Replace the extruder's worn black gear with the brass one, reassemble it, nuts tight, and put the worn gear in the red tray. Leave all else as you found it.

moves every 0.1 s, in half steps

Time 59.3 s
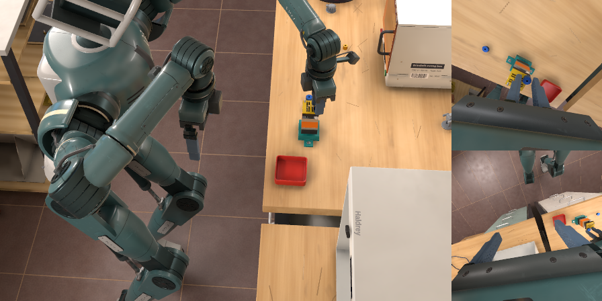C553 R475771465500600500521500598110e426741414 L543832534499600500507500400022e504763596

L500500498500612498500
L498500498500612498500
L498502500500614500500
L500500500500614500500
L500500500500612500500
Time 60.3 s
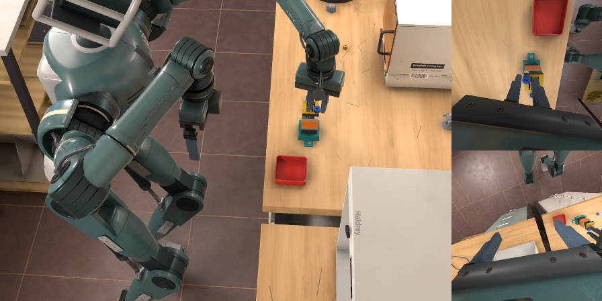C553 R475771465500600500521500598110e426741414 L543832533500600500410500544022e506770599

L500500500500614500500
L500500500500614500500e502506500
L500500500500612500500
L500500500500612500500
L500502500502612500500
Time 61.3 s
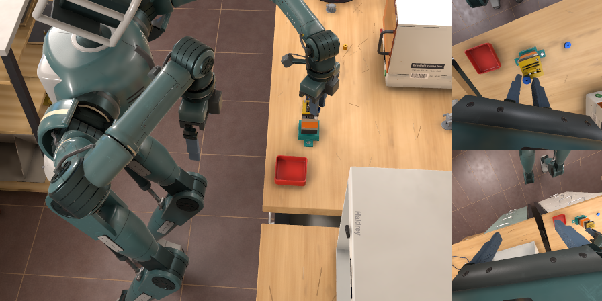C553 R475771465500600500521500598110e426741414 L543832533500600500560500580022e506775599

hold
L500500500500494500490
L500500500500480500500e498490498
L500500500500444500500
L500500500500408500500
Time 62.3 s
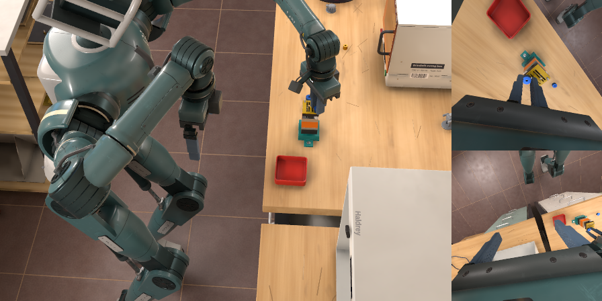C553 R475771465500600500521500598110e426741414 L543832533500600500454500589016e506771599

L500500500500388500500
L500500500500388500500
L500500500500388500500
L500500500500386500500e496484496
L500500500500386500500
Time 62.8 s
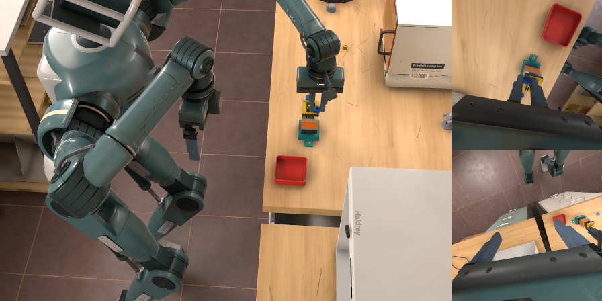C553 R475771465500600500521500598110e426741414 L543832533500600500400500495016e505768598

L500500500500388500500
L500500500500388500500
L500500500500386500500
L500500500500386500500e496482494
L500500500500388500500
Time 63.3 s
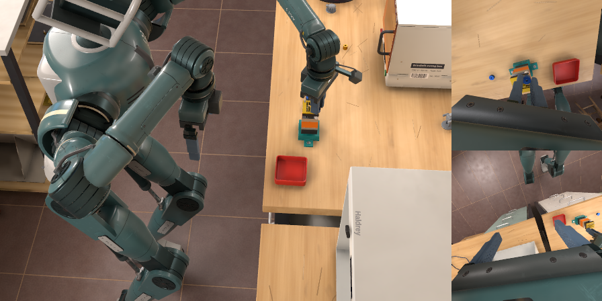C553 R475771465500600500521500598110e426741414 L543832533500600500446500416016e504765597

L502500500500388500500
L502500502500386500500
L502500502500386500500
L502500502502388500500e492478490
L502500502502388500500
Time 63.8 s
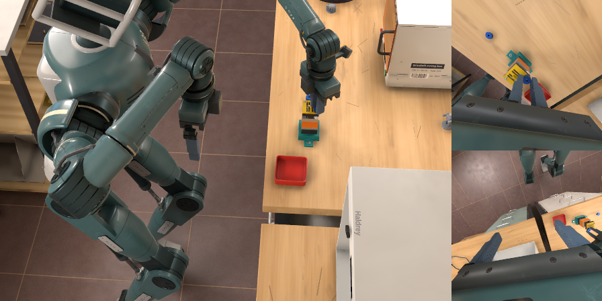C553 R475771465500600500521500598110e426741414 L543832533500600499554500416016e503760595

L502500502502386500500
L502500502500386500500
L502500502500388500500
L502500502502396500500
L502500502502432500500
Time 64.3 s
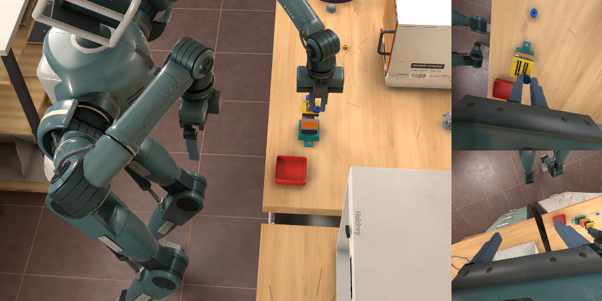C553 R475771465500600500521500598110e426741414 L543832533500600500600500502016e501756592

L502500502500476500510
L502500502500502500506
L500500502500520500500
L498500500500556500500
L498502500500592500500e504510506
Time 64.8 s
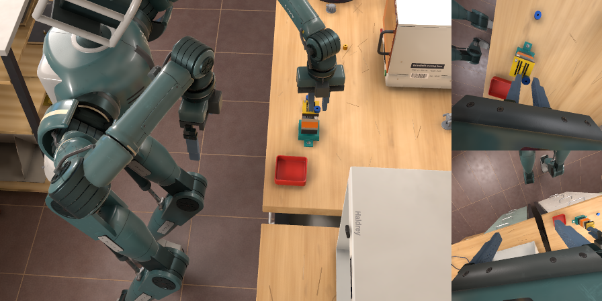C553 R475771465500600500521500598110e426741414 L543832534500600500600500502022e502756593

L500502498500610500500
L500500498500612498500
L500500500500612500500
L500500500500612500500
L500500500500614500500
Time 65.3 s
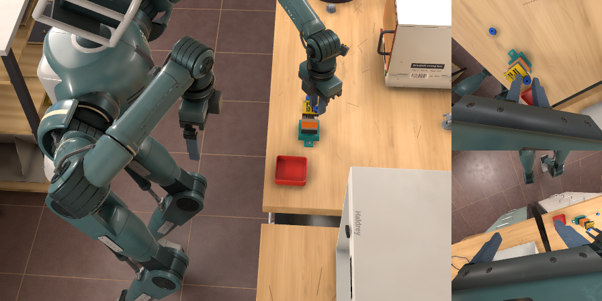C553 R475771465500600500521500598110e426741414 L543832533500600500547500412022e503761595

L500500500500614500500
L500500500500612500500
L500500500500612500500e502508504
L500500500500612500500
L500500498500614500500
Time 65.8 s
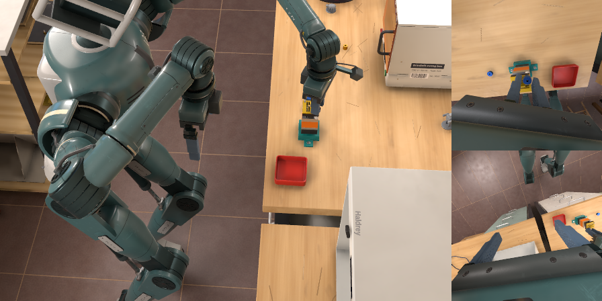C553 R475771465500600500521500598110e426741414 L543832533500600500447500415022e504765597

L500500500500614500500
L500500500500612500500
L500500500500612500500
L500500500500614500500
L500500500500614500500e502508502
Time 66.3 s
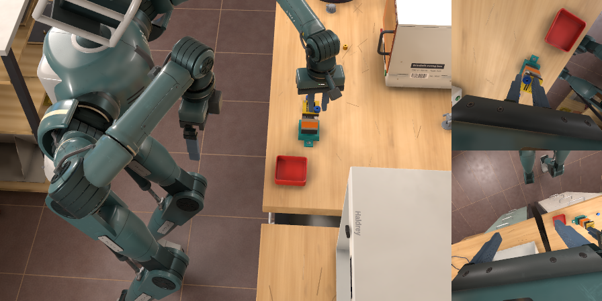C553 R475771465500600500521500598110e426741414 L543832533500600500400500504022e505769598

L500500500500612500500
L500500498500612500500
L500500500500614500500
L500500500500614500500
L500500500500612500500e502506500
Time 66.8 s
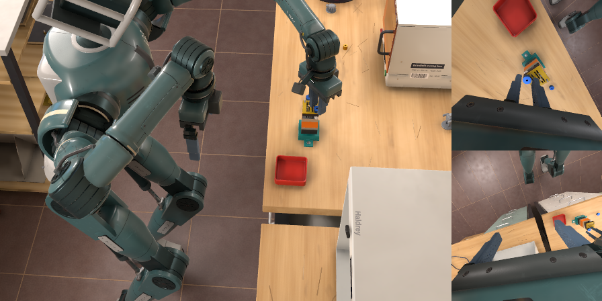C553 R475771465500600500521500598110e426741414 L543832533500600500445500583022e506772599

L500500500500612500500
L500500500500612500500
L500502500502612500500
L500500500502606500500
L500500500500568500500
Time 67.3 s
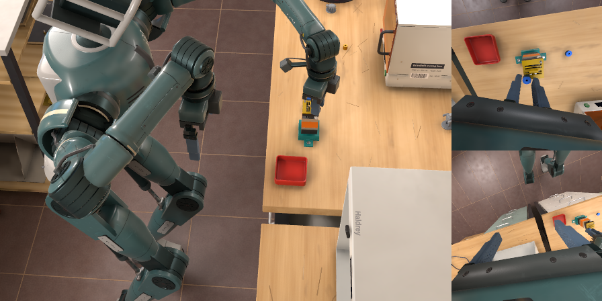C553 R475771465500600500521500598110e426741414 L543832533500600500551500586022e506775599

hold
L500500500
hold
hold
hold
L500500500500494500490
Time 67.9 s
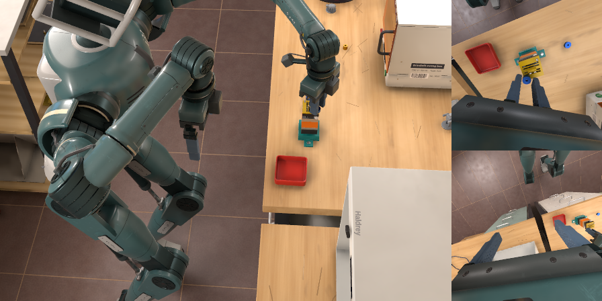C553 R475771465500600500521500598110e426741414 L543832533500600500560500580022e506775600

L500500500500482500500
L500500500500446500500e498490498
L500500500500408500500
L500500500500390500500
L500500500500388500495
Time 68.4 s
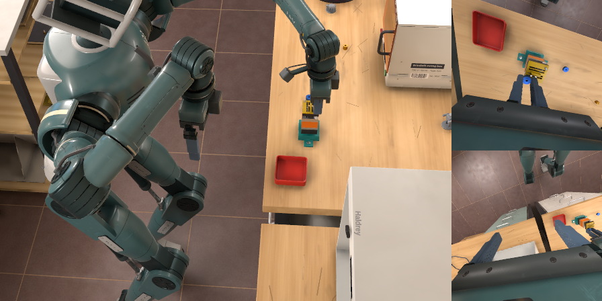C553 R475771465500600500521500598110e426741414 L543832533500600500495500600016e506773599

L500500500500386500500
L500500500500386500500e498488498
L500500500500386500500
L500500500500388500500
L500500500500388500500e496484498
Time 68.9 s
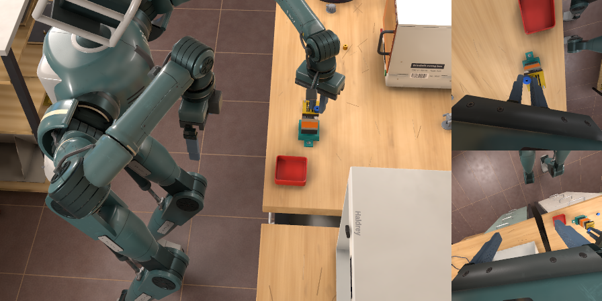C553 R475771465500600500521500598110e426741414 L543832533500600500411500546016e506771599

L500500500500388500500
L500500500500386500500
L500500500500386500500
L500500500500388500500
L500500500500388500500e496484496
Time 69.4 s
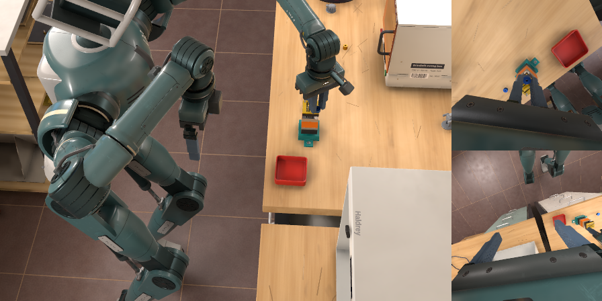C553 R475771465500600500521500598110e426741414 L543832533500600500411500455016e505768598

L500500500500386500500
L502500500500386500500
L502500500500386500500
L502500500500388500500
L502500500500388500500e494478492
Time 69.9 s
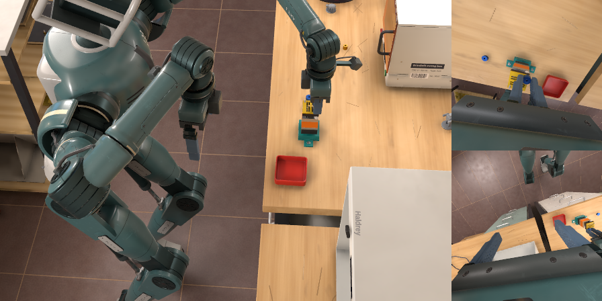C553 R475771465500600500521500598110e426741414 L542832533499600500494500400016e504764597

L502500502500386500500
L502500502502386500500
L502500502502388500500
L502500502502388500500
L502500502502388500500
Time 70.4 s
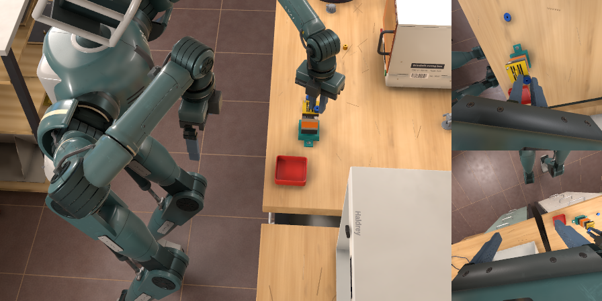C553 R475771465500600500521500598110e426741414 L543832533499600500589500454016e503759594

L502500502502388498500
L502500502500394498500e491476486
L502500502500432500500
L502500502500476500510
L500500502500502500506
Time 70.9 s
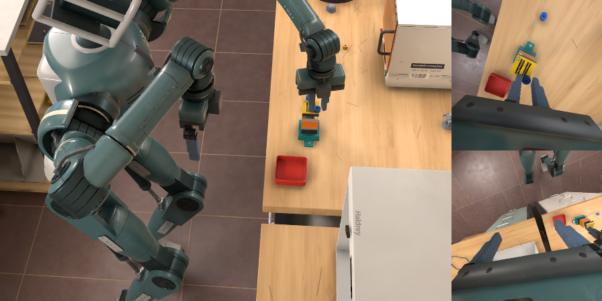C553 R475771465500600500521500598110e426741414 L543832533500600500599500513025e501755592

L500500502500520500500
L500500500502556500500
L500502500502592500500
L498502500500610500500
L500500500500612500500
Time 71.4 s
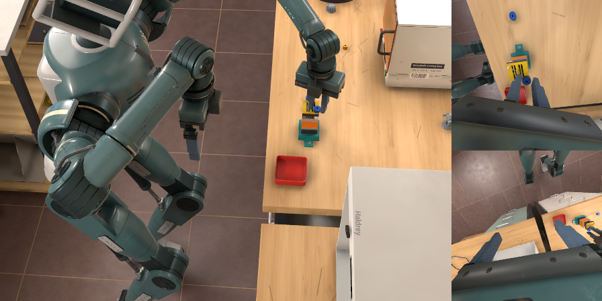C553 R475771465500600500521500598110e426741414 L543832534500600500584500446022e502758594

L500500500500612500500
L500500498500612500500
L500502500500614500500e504512506
L500500500500614500500
L500500500500614500500
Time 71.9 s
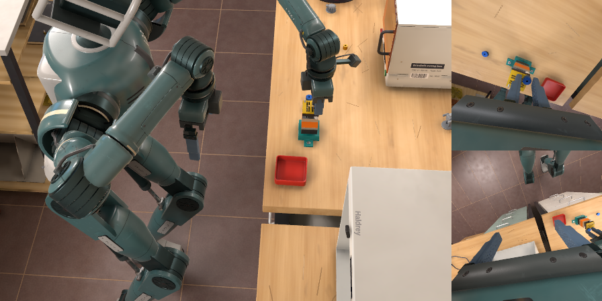C553 R475771465500600500521500598110e426741414 L543832533500600500506500400022e504762596

L500500500500612500500
L500500500500612500500
L500500500500612500500
L500500500500612500500
L500500500500612500500e502508502
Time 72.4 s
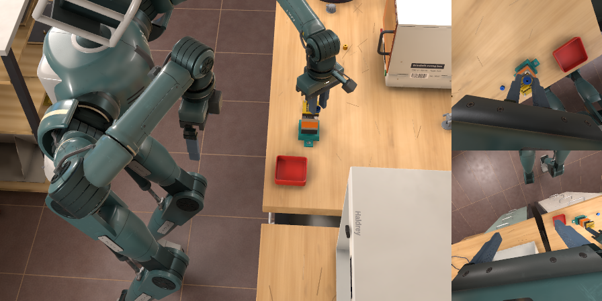C553 R475771465500600500521500598110e426741414 L543832534500600500411500454022e505767598

L500500498500612500500
L500500498500612500500
L500500500500612500500
L500500500500614500500
L500500500500614500500
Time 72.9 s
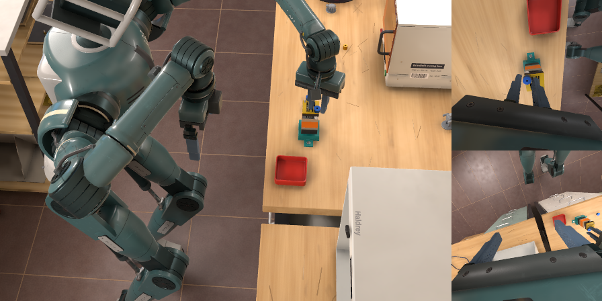C553 R475771465500600500521500598110e426741414 L543832533500600500416500554022e506771599

L500500500500612500500e502506500
L500500500500612500500
L500500500500614500500
L500502500500612500500
L500500500500612500500
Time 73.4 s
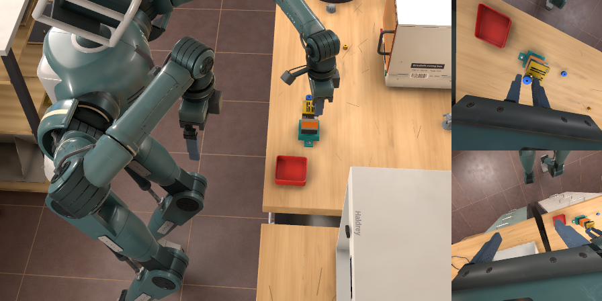C553 R475771465500600500521500598110e426741414 L543832533500600500504500600022e506773599

L500500500500614500500
L500500500500606500500e500502500
L500500500500566500500
L500498500500524498500
hold
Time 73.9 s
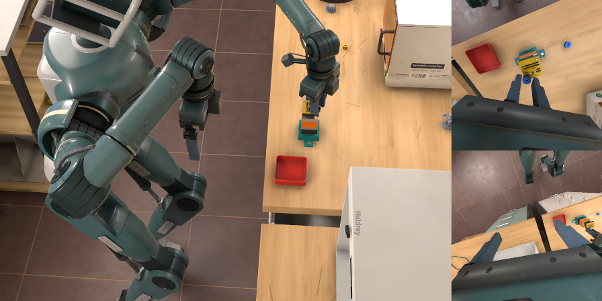C553 R475771465500600500521500598110e426741414 L543832533500600500561500580022e506774600

hold
L500500500500494500490
L500500500500482500500
L500500500500448502500
L500500500500412502500
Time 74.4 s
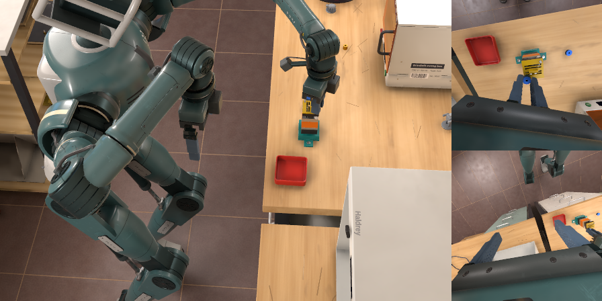C553 R475771465500600500521500598110e426741414 L543832533500600500537500593016e506774600

L500500500500396500500
L500500500500394500495
L500500500500394500500e498486496
L500500500500394500500
L500500500500394500500
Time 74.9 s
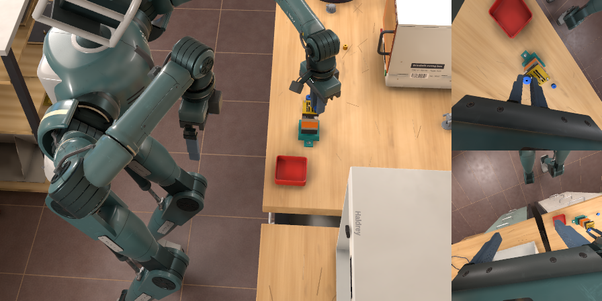C553 R475771465500600500521500598110e426741414 L543832533500600500443500582016e506772599

L500500500500394500500
L500500500500394500500
L500500500500394500500e498486496
L500498500500394500500
L500498500500392500500
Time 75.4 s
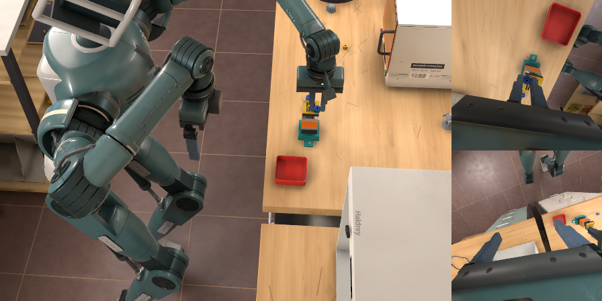C553 R475771465500600500521500598110e426741414 L543832533500600500400500498016e505769598

L500498500500394500500
L500498500500394500500
L500498500500394500500e496482494
L500498500500394500500
L500500500500394500500
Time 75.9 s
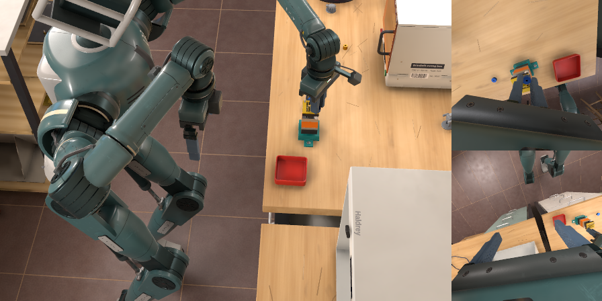C553 R475771465500600500521500598110e426741414 L543832533500600500446500416016e505765597

L500500500500394500500
L502500500500394500500
L500500500500394500500
L500500500500392500500e494480492
L500498502500392500500
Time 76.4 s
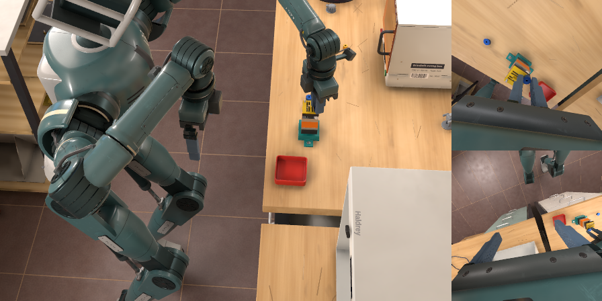C553 R475771465500600500521500598110e426741414 L543832533500600500541500409016e504762596

L500498500500394500500
L502500502502402500500
L502500502502438500500
L500500502500478500500
hold
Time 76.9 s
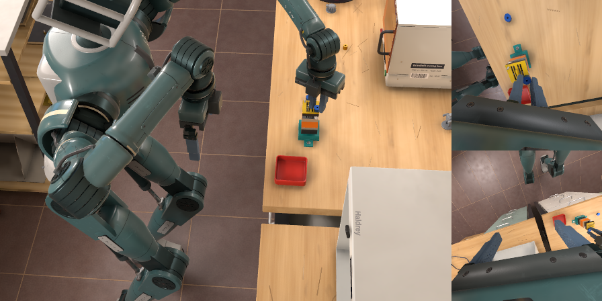C553 R475771465500600500521500598110e426741414 L543831533500600500584500446016e503759595

L500500500500500500500
hold
L502498500
L502488498500502500500
L502480492500506500500
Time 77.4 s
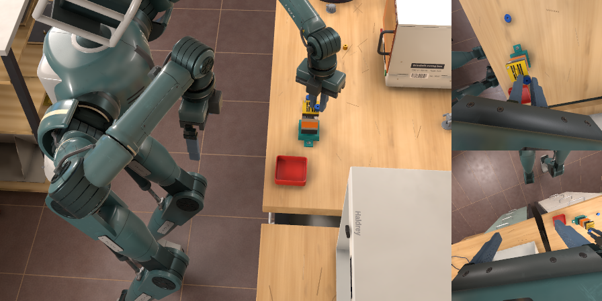C553 R475771465500600500521500598110e426741414 L543830533500600500584500445016e503759595

L509488474500518498500
L516502453500532500500
L525516429500548500500
L530524413500560500500
L527536421500556498500
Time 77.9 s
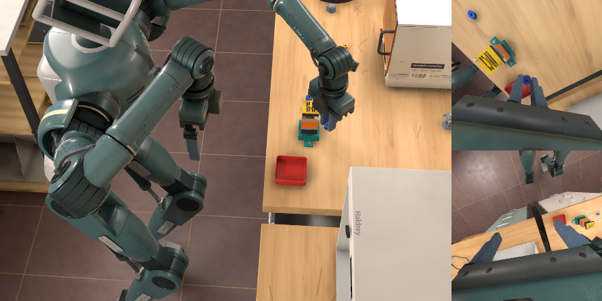C553 R475771465500600500521500598110e426741414 L548832517499600500556500417016e505765579

L521550439500542498500
L512574464500524498500
L505590484500512498500
L502590496
L502578500
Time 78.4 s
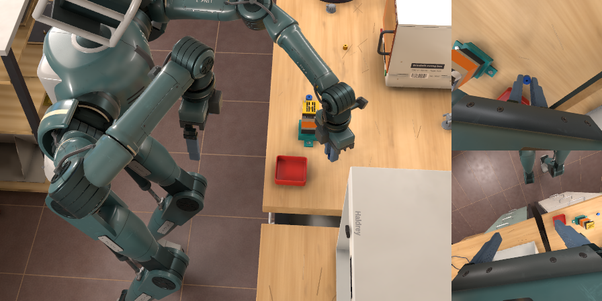C553 R475771465500600500521500598110e426741414 L551853510500600500541500409016e506779568

L500554500
L500530500
L500512500
hold
hold
L500502502500500502511
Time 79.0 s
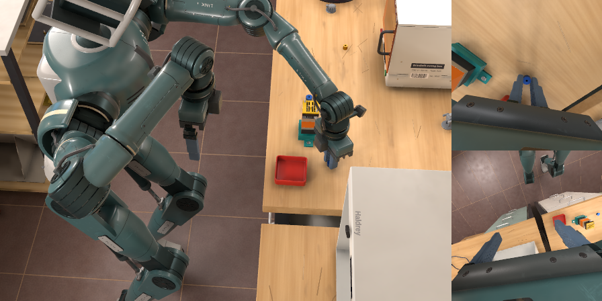C553 R475771465500600500521500598110e426741414 L551859510500600500542500409016e506784567

hold
hold
hold
L500494500
L500472500
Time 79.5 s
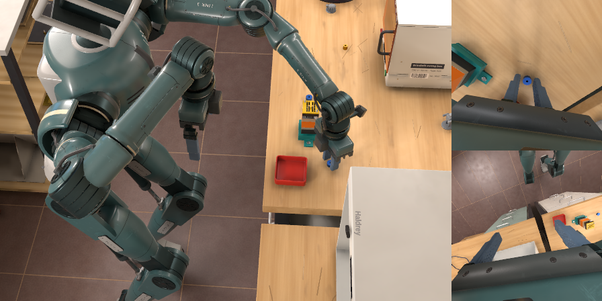C553 R475771465500600500521500598110e426741414 L551859510500600500542500409027e506784567

L500446498
L500418498
L498402504500502500527e494438512
L493406518500508500500
L484426535500518500500
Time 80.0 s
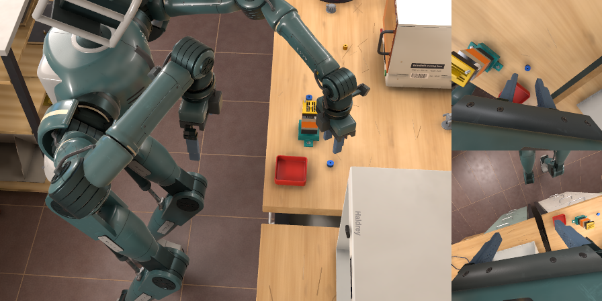C553 R475771465500600500521500598110e426741414 L550840511500600500540500408037e505771571

L473450563500534500500
L464468587500546502500
L462480592500550502500
L464492585500548502500
L471518563500536502500
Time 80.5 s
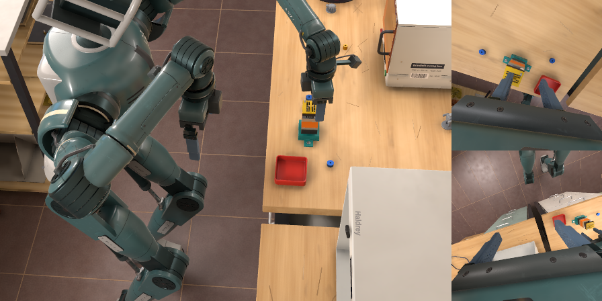C553 R475771465500600500521500598110e426741414 L541829532500600500501500400054e503762596

L482546541500522500500
L491572520502510500500
L496582506
L498566500
L500538500
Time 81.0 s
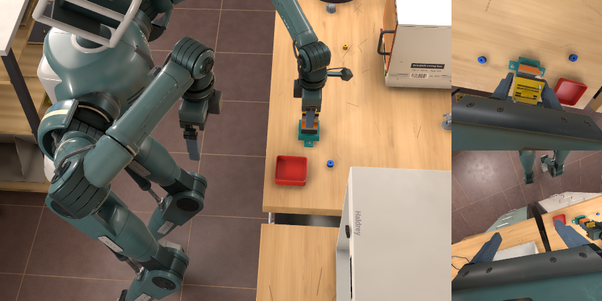C553 R475771465500600500521500598110e426741414 L539845538500600500491500400054e505769601

L500514500498500500500
L500504500
hold
hold
L500500500500500500460
